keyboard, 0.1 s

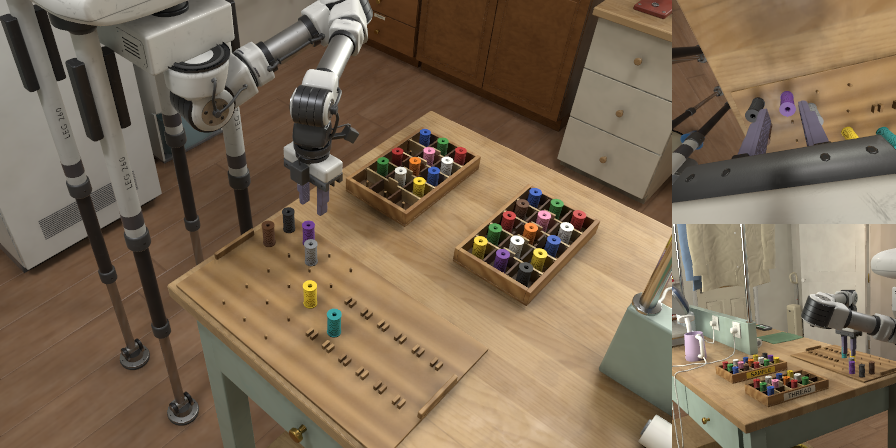R -38 869 984, -1 100 0, 73 0 -68, 38. Base. Camera 1874, 1 69 73, 100 -1 0

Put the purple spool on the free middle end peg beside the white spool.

> a2 f7 s2
